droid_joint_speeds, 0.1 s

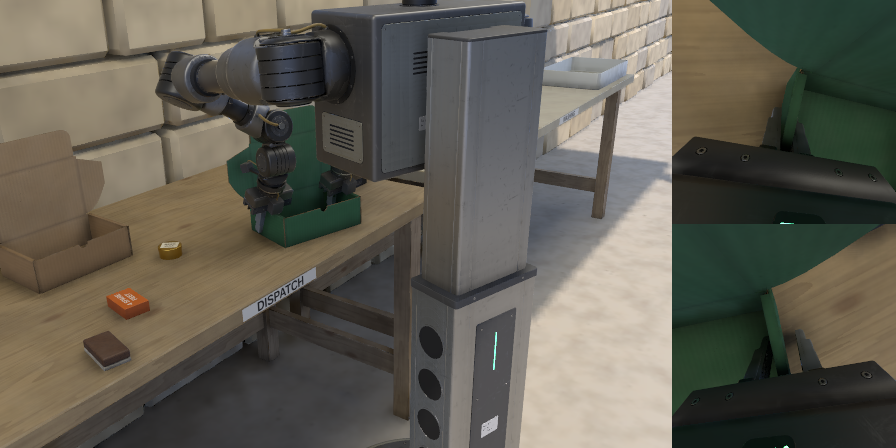R joints 83 12 -123 100 -61 -33 -6, 514 -141 20, 36 -8 -93, 4 -99 10, 32. L joints 83 8 -123 100 -59 -36 3, 509 93 25, 40 1 -91, 4 -100 0, 9. Torso joints 794. Base. Camera -862 830 645, 76 -53 -37, -58 -81 -3

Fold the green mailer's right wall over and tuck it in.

[0.02, 0.34, 0.14, 0.23, 0.43, -0.04, -0.26, 0.70, 0.00, 0.00, 0.00, 0.02, -0.02, -0.02, 0.03, 1.00, 0.001, -0.001, 0.000, 0.01]
